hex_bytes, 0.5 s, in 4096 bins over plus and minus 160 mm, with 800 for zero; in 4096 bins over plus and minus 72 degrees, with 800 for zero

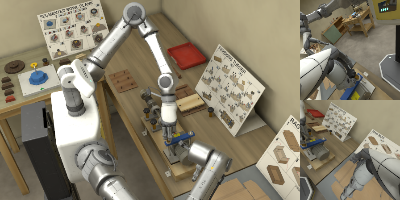R 104 1244 967, -24 97 6, 75 15 65, 104, tips 9 -10 133, 25 112 135, 6 113 135, -11 113 131. L -33 1278 1205, 0 100 0, -1 0 100, 34, tips 14 -25 134, 26 -75 135, 7 -75 135, -12 -46 61. Base. Camera 1492, -6 66 74, 100 9 0

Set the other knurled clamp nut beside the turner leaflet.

7FA8048028008008000008008008008008008008008008008008008007FF8097FF7FC7FEDC19A88007F380280080080080080080080D80B83F800800800
